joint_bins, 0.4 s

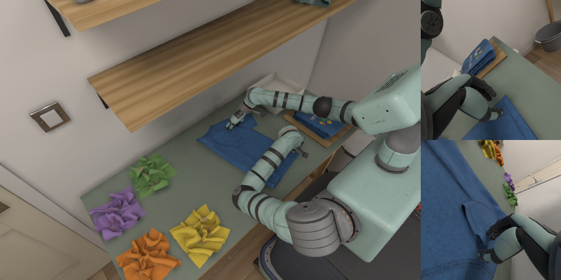R joints 69 20 -42 50 96 -68 -47, 643 -28 813, 26 -1 -97, 6 100 0, 32, tips 12 17 104, 18 61 105, 3 61 105. L joints 54 11 -59 103 67 -84 30, 352 -140 818, 0 0 -100, -20 98 0, 26, tips 13 -20 105, 18 -58 106, 3 -58 105. Torso joints 218. Base. Camera 53 510 1720, 52 -34 -78, -62 -78 -7

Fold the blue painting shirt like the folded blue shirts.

125 125 128 125 125 133 123 101 128 128 128 128 128 128 128 128 128 128 128 128 128 128 128 128 82 128 128 128 128 128 128 128 128 128 128 128 128 128
